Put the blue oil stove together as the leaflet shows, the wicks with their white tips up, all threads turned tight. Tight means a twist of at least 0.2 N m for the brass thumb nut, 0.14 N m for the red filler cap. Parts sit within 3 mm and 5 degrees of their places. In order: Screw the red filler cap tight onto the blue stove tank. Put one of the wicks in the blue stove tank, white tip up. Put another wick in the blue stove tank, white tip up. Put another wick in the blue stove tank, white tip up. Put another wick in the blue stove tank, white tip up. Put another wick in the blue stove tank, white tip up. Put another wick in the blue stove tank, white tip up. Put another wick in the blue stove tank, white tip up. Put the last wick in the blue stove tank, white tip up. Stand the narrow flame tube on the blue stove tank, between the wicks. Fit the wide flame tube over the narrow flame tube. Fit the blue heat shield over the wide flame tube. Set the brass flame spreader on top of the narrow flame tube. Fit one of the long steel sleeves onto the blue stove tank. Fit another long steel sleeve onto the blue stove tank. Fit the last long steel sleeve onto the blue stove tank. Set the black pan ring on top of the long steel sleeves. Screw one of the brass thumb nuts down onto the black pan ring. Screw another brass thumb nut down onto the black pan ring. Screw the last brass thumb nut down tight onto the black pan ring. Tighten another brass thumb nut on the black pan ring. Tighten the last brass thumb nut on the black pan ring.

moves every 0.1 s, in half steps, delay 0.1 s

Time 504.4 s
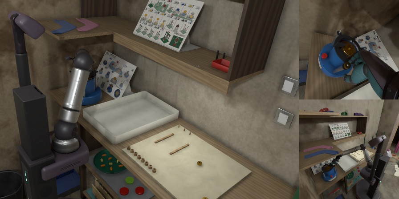C527 R402695683500600500493500600026t515520624i514578626m506544574r490540566l479539559e427624571

R517498488i500492499
R514498485i501492499
R509498484i501492499
R506500481
R506498481i501492499
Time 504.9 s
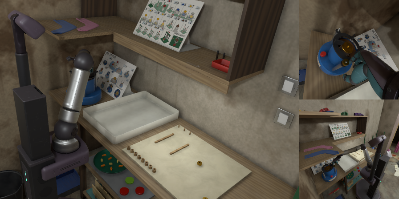C527 R405695681500600500493500600024t515520624i514575625m506543574r490540566l479539559e428623570

R504498481i502492499
R498498482
R495500482
R495498482i501497500
R494498483
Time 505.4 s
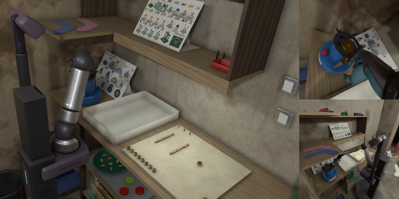C527 R406695678500600500493500600022t515520624i515570625m506543574r490540566l479539559e428622567

R490498485i501500500
R487500488i500502500
R488498489i499504501
R487498491i499505501
R486498492i499505501
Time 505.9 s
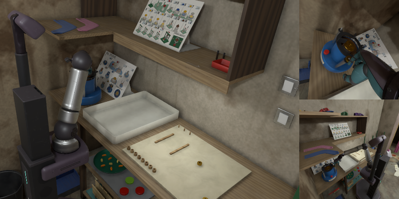C527 R404695676500600500493500600022t515520624i515570625m506544574r490540566l479539559e427621565

R483500495i500505500
R483500498
R483500501i500506500
R485500502
R486500503i500507501
